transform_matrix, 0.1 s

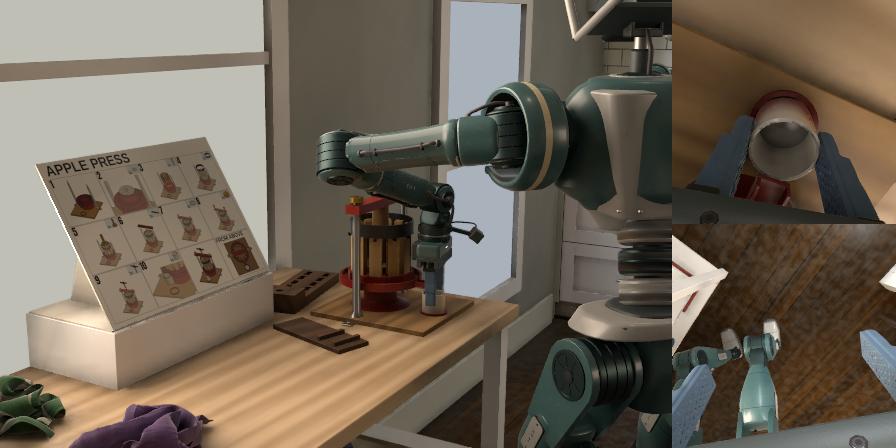R 370 -295 275, 1 1 -100, 0 -100 -1, 110. L 376 212 46, -1 0 -100, -77 64 1, 46. Base. Camera -1296 1006 601, 92 -32 -21, -33 -94 0
right matrix: 1.000 0.000 0.006 0.370 0.000 -1.000 0.007 -0.295 0.006 -0.007 -1.000 0.275; gripper: 0.110
left matrix: -0.640 -0.768 -0.009 0.376 -0.768 0.640 0.000 0.212 0.006 0.007 -1.000 0.046; gripper: 0.046
base: 0.000 0.000 0.000

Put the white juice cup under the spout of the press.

left matrix: -0.641 -0.768 -0.008 0.376 -0.768 0.641 0.000 0.212 0.005 0.006 -1.000 0.040; gripper: 0.044
